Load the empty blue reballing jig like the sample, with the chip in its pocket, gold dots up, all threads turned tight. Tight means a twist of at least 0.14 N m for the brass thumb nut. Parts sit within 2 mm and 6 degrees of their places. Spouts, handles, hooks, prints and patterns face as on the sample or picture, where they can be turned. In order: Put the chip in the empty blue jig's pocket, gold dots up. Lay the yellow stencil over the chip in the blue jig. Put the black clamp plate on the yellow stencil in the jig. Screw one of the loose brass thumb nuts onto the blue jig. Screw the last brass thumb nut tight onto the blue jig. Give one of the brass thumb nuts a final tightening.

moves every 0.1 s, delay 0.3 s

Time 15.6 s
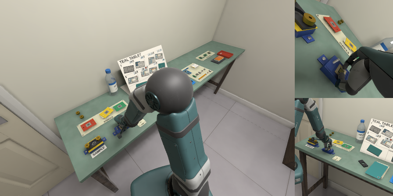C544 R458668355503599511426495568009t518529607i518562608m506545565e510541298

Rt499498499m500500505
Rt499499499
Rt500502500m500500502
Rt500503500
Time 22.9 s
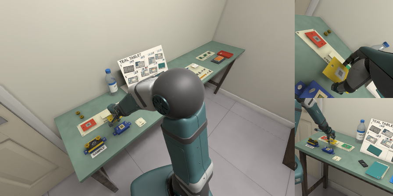C544 R451652360496599509432490572038t515509624i515581625m506544569e516538291

R503515499
hold
hold
R500499500
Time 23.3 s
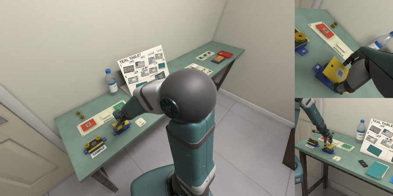C545 R458658354502600501433500574038t515509624i515581625m506544569e516538291

hold
hold
R500501500
R500502500500501501500
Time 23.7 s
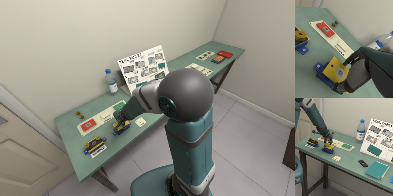C544 R457658354502600501433501574038t515509624i515581625m506544569e516538291

R499503500
R500503500
R500505500
R500508500
R500510500
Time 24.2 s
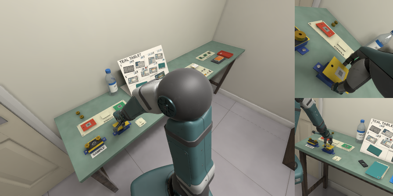C544 R457659354501600501433500575038t515509624i515581625m506544569e515538292

R500510500
R500510500
R500509500
R500506500
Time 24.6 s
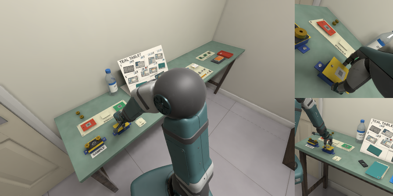C544 R457662354501600501433500574038t515509624i515581625m506544569e513539295

hold
hold
hold
Rt500503500i501498500
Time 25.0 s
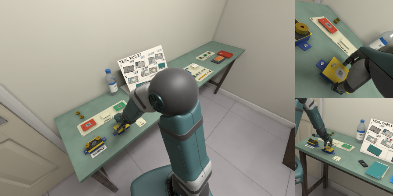C544 R457665354501600501433500574038t515509624i515581625m506544569e512540296

Rt500497501i500505501m500500501
Rt500489501i500513501m500500502
Rt501486500i500521498m500500504
Rt500483498i500516498m500500504
Rt500487498i500510498
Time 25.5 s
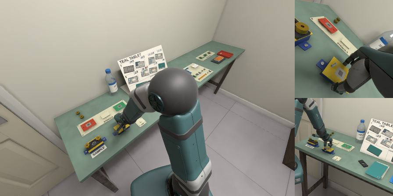C544 R457665354501600501433500574041t515508625i515584626m506544570e512540296

Ri501505499
hold
hold
Ri500501500
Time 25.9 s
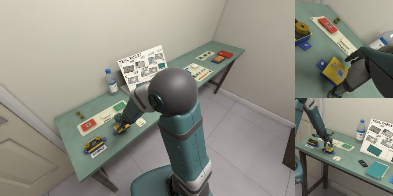C544 R457665354501600501433500574069t515489623i515604624m506544574e512540296

hold
hold
R502489502503500502500t500516501i499489501
R506479506505501504500t500517499i499488501
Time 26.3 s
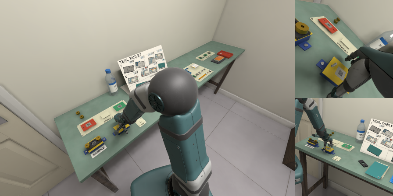C544 R457665354501600501433500574071t515488623i516605624m506544574e512540296

R517479516508505505500t500515497i500487500
R527486527509508505500t500510492i500488491
R533492534510509505500t501512484i501487484
R536496537511510505500t501511492i500490493
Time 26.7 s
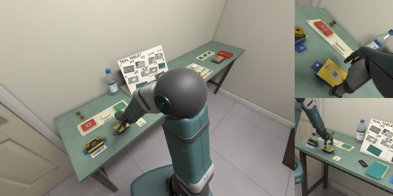C544 R460659358496600508436491576049t515504623i515593625m506544574e516538293

R537497537511511504500t500513498i501488498m500500498
R538498538510511503500t499501496i500499495m500500501
R538500538509511502500t500505497i501494496m500500499
R538501538507511501500t500495495i500505494m500500501
